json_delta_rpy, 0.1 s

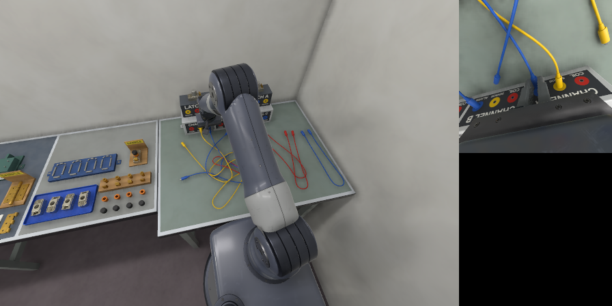R 661 107 52, 26 1 -97, -1 100 0, 11. Base. Camera 12 139 753, 56 -12 -82, -20 -98 0

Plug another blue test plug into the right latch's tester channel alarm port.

{"arm": {"position": {"x": 4.5, "y": -0.5, "z": -0.5}, "grip": 0.00}}
